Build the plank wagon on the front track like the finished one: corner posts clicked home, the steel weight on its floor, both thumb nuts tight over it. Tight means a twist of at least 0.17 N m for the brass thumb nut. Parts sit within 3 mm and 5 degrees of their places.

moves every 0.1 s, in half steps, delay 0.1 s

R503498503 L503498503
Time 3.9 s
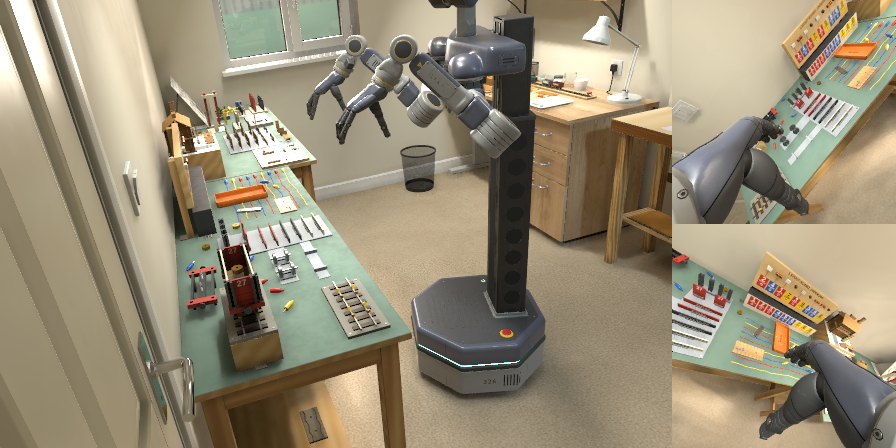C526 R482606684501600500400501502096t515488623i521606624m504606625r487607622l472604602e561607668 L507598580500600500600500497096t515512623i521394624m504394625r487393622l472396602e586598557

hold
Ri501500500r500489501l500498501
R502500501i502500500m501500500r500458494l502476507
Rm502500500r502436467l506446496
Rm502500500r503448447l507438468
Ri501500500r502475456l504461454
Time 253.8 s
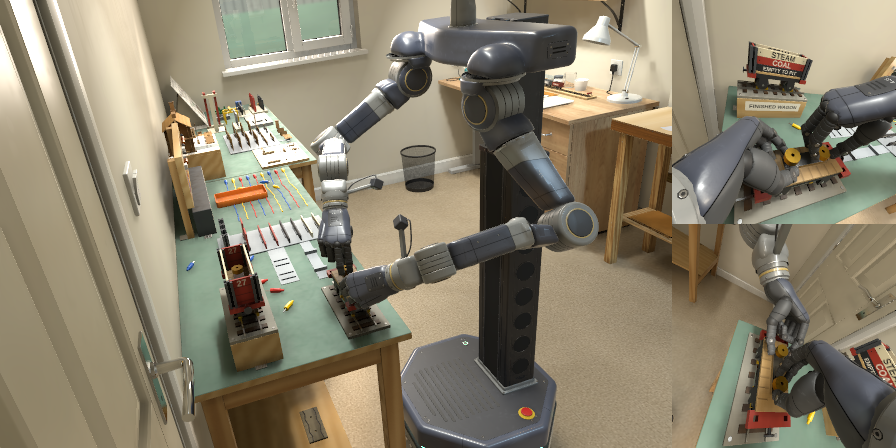C526 R487656514500600500485500401016t515531624i524563625m506563625r490540559l479540553e483615617 L492660497475563574595502530009t520472624i518438624m506457572r490459564l478461558e604631488

R498500499500586500500m500493497r499501498l500501498
R498500499500586500500
R498500499500586500500e526506435
R498500501500586500500r500502499l500501500
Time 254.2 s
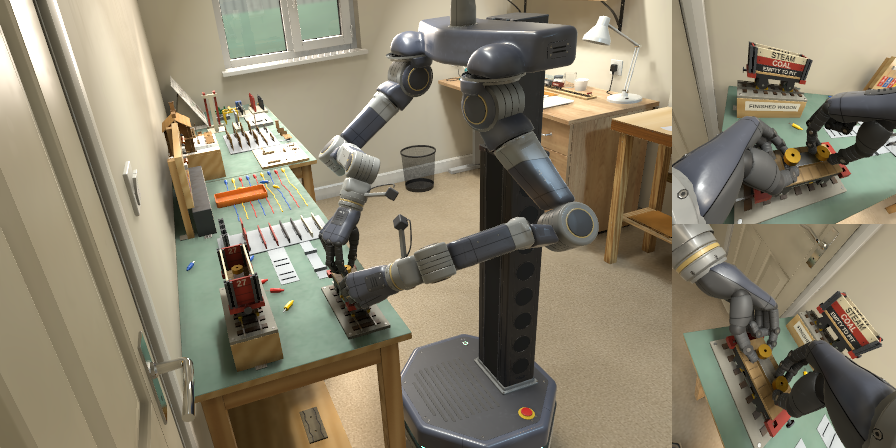C526 R487656514500600500429500430016t515531624i524563625m506563625r490542557l478541551e489620608 L492660497475563574595502530009t520472624i518438624m506457572r490459564l478461558e604631488

R498500501500564500500
R499500502502528501500
hold
R498500501500500500500
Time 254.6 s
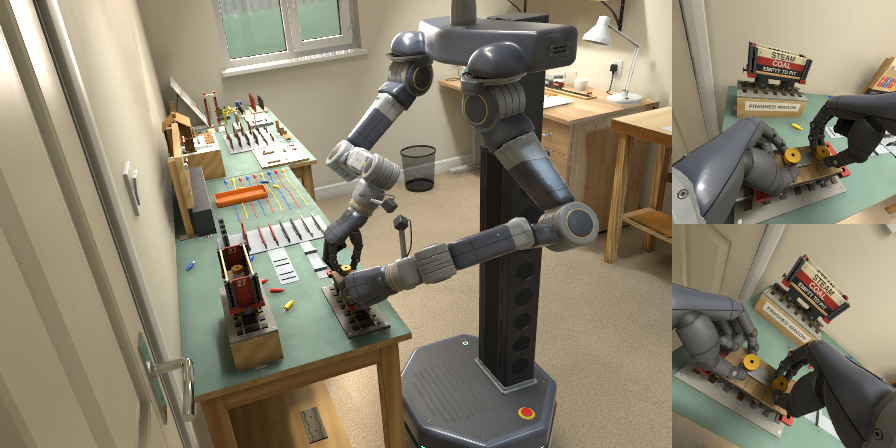C526 R487656514500600500405500468016t515531624i524563625m506562625r490543556l478542551e493620598 L492660497475563574595502530009t520472624i518438624m506457572r490459564l478461558e604631488

Rt502512496m500494498
R499500502500492500500t501506498i499497499m500497499
R498500501500480500500t499500500i500501500m500501500
R498500501500456500500t500499500i500502500m500502500e480498538
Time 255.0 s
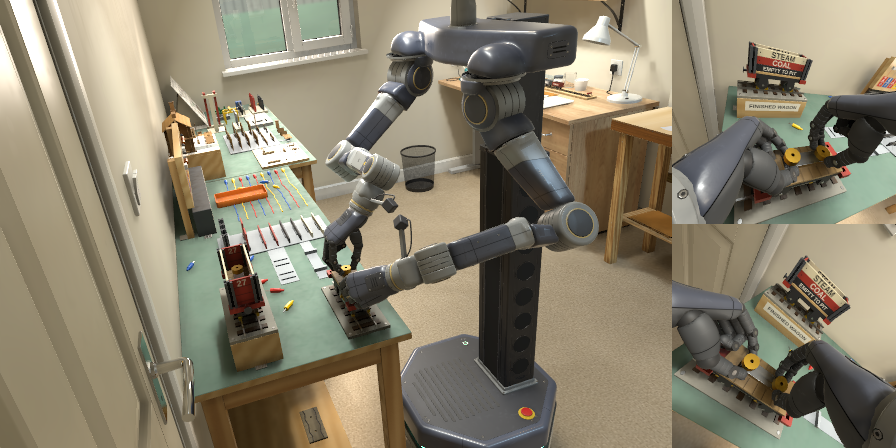C526 R487656514500600500407500464017t516530624i524563625m506562625r490543556l478542551e493620598 L492660497475563574595502530009t520472624i518438624m506457572r490459564l478461558e604631488

R500500500500428500500t499498500i500503500m500503500
R500500500500412500500t499497500i500504500m500504500e471492569
R499500502500406500500t500497500m500504500
R499500502500406500500
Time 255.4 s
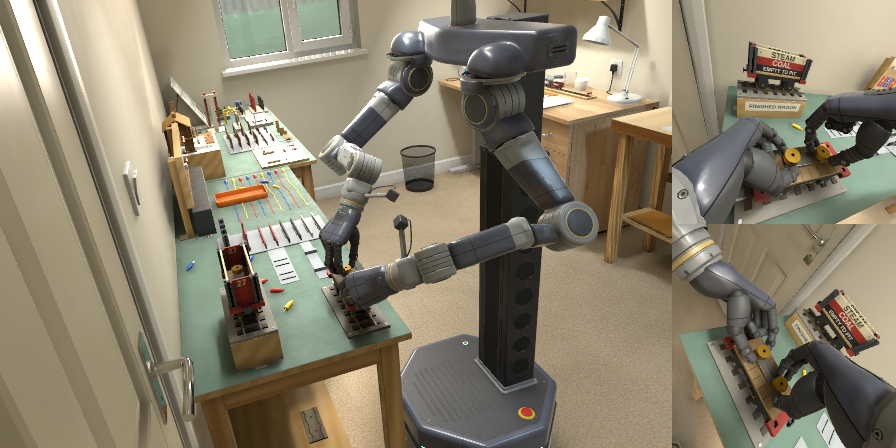C526 R487656514499600501439500421024t515527624i524567625m506566625r490543556l478542551e488619609 L492660497475563574595502530009t520472624i517438624m506457572r490459564l478461558e604631488

R500502500499408498500t500498500i500501500r500499502l500499501
R500500500499412498500m500501500r500498506l501498505
R498498499498414499500i500501500r500499504l500499503
R498500499498414499500t500499500r500498506l501498505
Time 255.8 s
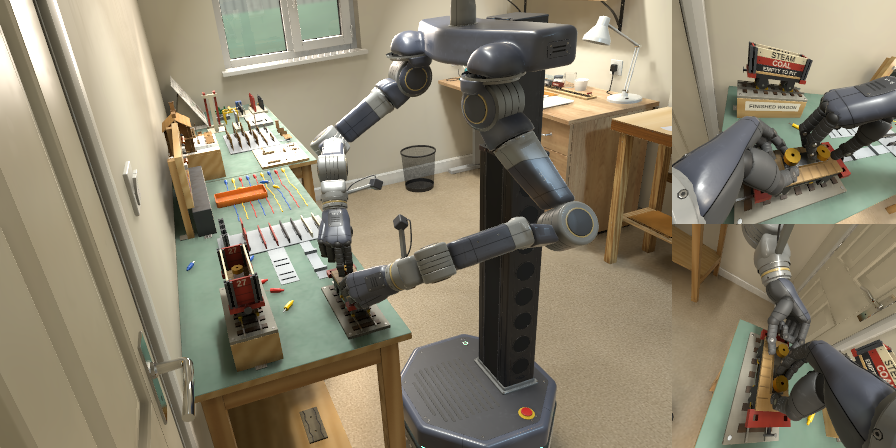C526 R487657514499600500503500400028t515525624i524569625m506569625r490542560l478540554e482614617 L492660497475563574595502530009t520472624i518438624m506457572r490459564l478461558e604631488

R501500498501412498500r500499505l501499504
R501498498500416500500
R501498498498436499500
R500500500498458499500r500500501l500500501e497482468
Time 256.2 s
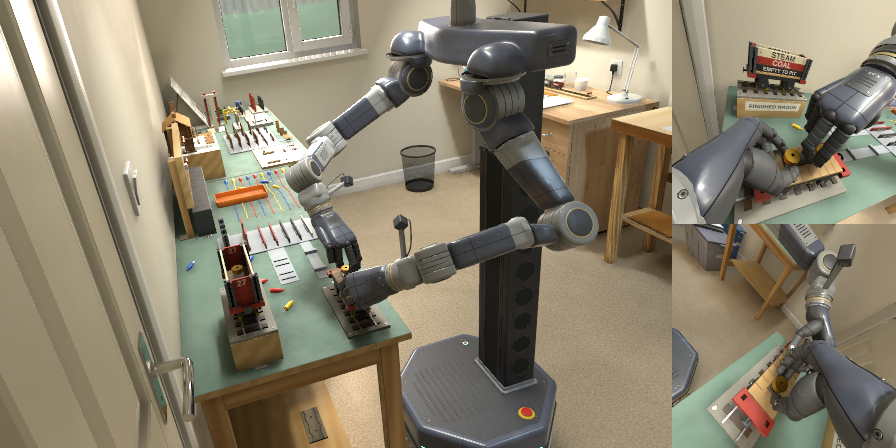C526 R487656514500600500560500420029t515525624i524569625m506569625r490541565l479539558e480608609 L492660497475563574595502530009t520472624i518438624m506457572r490459564l478461558e604631488

R500500500500480500500l500500501
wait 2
Rt500501500i500499500m500499500
Rt500504500i500496500m500496500
hold
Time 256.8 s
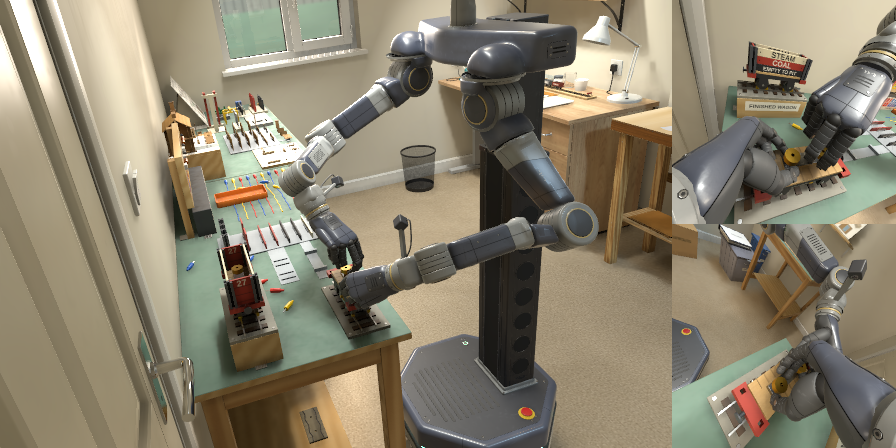C526 R487656514500600500570500429029t515525624i524569625m506569625r490541566l479539559e480606605 L492660497475563574595502530009t520472624i518438624m506457572r490459564l478461558e604631488

Rt500504500i500495500m500496500
Rt500504500i500495500m500496500
Rt500499500i500495500m500496500
Ri500495500m500495500
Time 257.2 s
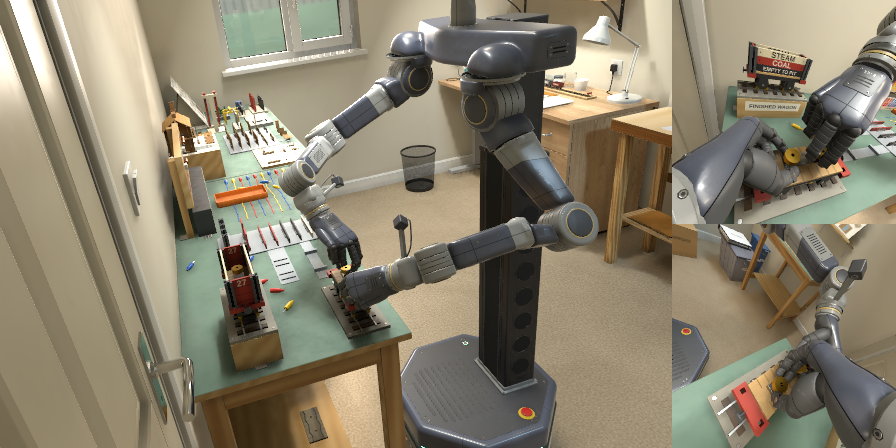C526 R487656514500600500570500429020t515528624i524564625m506564625r490541566l479539559e480606605 L492660497475563574595502530009t520472624i518438624m506457572r490459564l478461558e604631488

Rt500502500i499499500m500499500
Rt500509498i499498499m500498498r500500499l500500499
Rt501514496i499496498m500496497r500500497l501500497
Rt501515496i499493498m500494497
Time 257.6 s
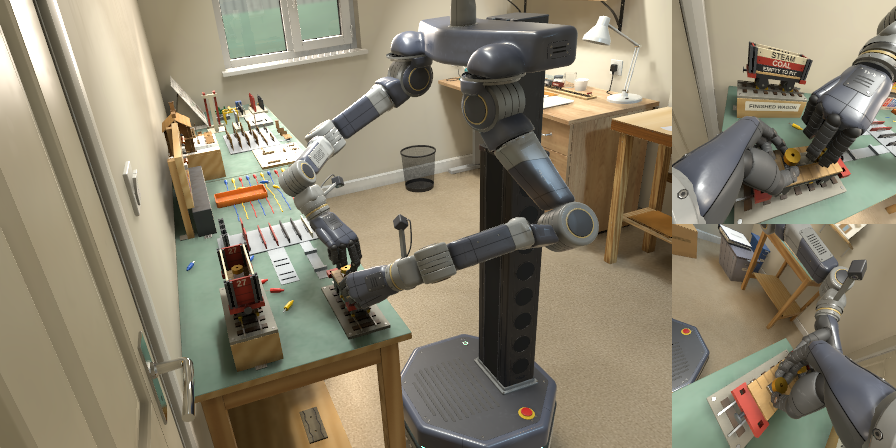C526 R487656514500600500570500429019t515528625i524562626m506562625r490541566l479539559e480606605 L492660497475563574595502530009t520472624i518438624m506457572r490459564l478461558e604631488

R498500501500526500500i499493498m500493498r500500497
R498500501500564500500r500500497l501500498
R499502502500584500500l500500498
R499502502500588500500m499492497r500500497l500500498e512532545
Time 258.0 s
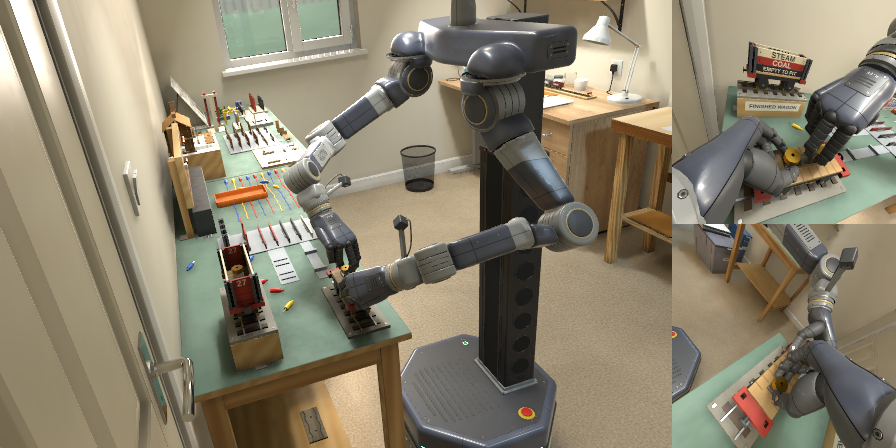C526 R487656514500600500552500415016t515530624i524561625m507563625r490541562l479539556e480608610 L492660497475563574595502530009t520472624i518438624m506457572r490459564l478461558e604631488

R500502500500588500500r500500497l500500498e521538527
R500502500500586500500
R500500500500586500500r500501497l500501498
R500500500500588500500
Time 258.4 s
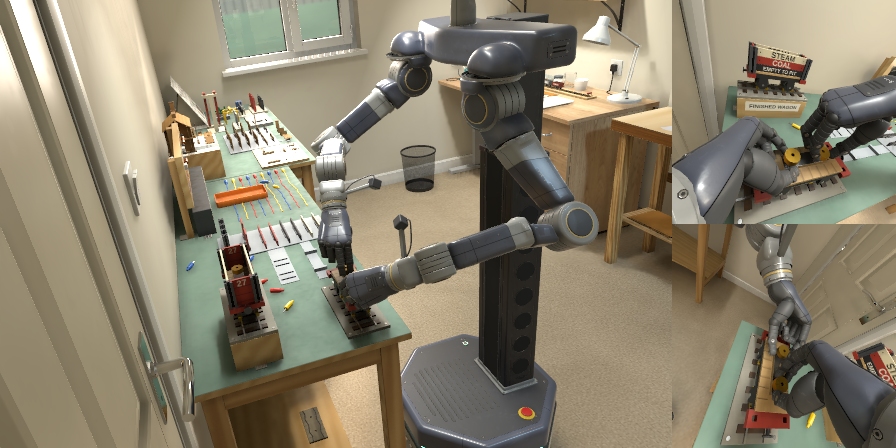C526 R487656514500600500490500401016t515531624i524561625m506563625r490540559l479539553e483615617 L492660497475563574595502530009t520472624i518438624m506457572r490459564l478461558e604631488

R498500499500590500500
R498500501500590500500r499501499l500501499e527516445
R498500501500590500500
R498500499502590501500
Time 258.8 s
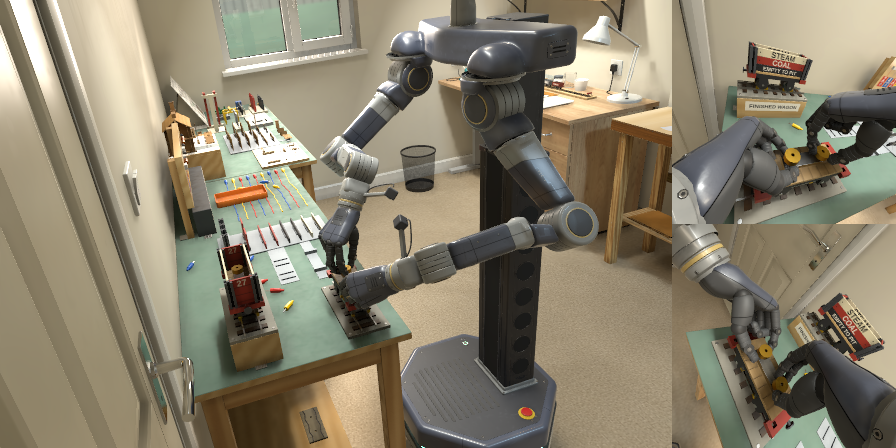C526 R487656514500600500431500428016t515530624i524561625m506563625r490541557l478540552e489621609 L492660497475563574595502530009t520472624i518438624m506457572r490459564l478461558e604631488

R499500502502566501500r500501499l500501499
R499500502499530502500
hold
hold
